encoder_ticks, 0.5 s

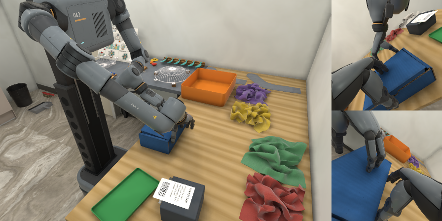R joints 69 31 -110 45 -19 49 81, 593 -66 61, -7 0 -100, 1 100 0, 96, tips 17 -13 122, 28 96 126, 6 107 124, -18 107 121. L joints 19 14 -66 99 -19 -84 77, 465 -45 90, 8 3 -100, -99 -8 -8, 81, tips 17 1 124, 28 -94 125, 6 -99 124, -17 -94 121. Torso joints 771. Base. Camera 894 -687 639, -42 72 -55, 88 48 -4
2828,2405,799,2558,1831,2606,2969,96,17,-13,122,28,96,126,6,107,124,-18,107,121,2260,2208,1303,3174,1836,1096,2922,81,17,1,124,28,-94,125,6,-99,124,-17,-94,121,771,0,0,2048

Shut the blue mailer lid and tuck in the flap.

2827,2400,798,2548,1834,2612,2965,96,17,-13,122,28,97,126,6,107,124,-18,107,121,2262,2195,1325,3162,1889,1089,2895,84,17,3,124,28,-98,125,6,-96,125,-17,-96,121,771,0,0,2048
